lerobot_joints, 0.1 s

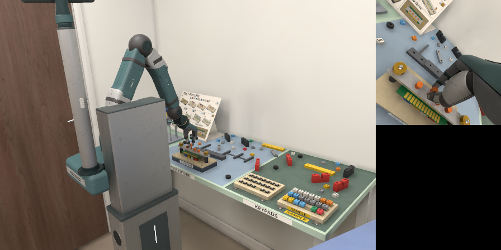R joints 88 23 137 -16 2, 92 -438 966, 2 0 -100, 1 -100 0, 2, tips 16 34 124, 16 58 126, 6 45 65. Torso joints 711. Base. Camera -987 507 1518, 72 -62 -30, -66 -74 -6
{"j1.pos": 87.9, "j2.pos": 22.8, "j3.pos": 136.7, "j4.pos": -16.5, "j5.pos": 1.7, "grip.pos": 2, "thumb_x.pos": 16.0, "thumb_y.pos": 34.0, "thumb_z.pos": 124.4, "index_x.pos": 16.3, "index_y.pos": 57.6, "index_z.pos": 125.7, "middle_x.pos": 6.5, "middle_y.pos": 44.6, "middle_z.pos": 65.3, "t1.pos": 711.2, "forward.pos": 0.0, "left.pos": 0.0, "turn_left.pos": 0.0}

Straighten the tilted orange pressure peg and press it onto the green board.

{"j1.pos": 87.9, "j2.pos": 23.1, "j3.pos": 136.7, "j4.pos": -16.7, "j5.pos": 1.7, "grip.pos": 0, "thumb_x.pos": 17.0, "thumb_y.pos": 45.8, "thumb_z.pos": 120.6, "index_x.pos": 18.1, "index_y.pos": 44.6, "index_z.pos": 121.7, "middle_x.pos": 6.5, "middle_y.pos": 45.0, "middle_z.pos": 64.1, "t1.pos": 711.3, "forward.pos": 0.1, "left.pos": 0.0, "turn_left.pos": 0.0}
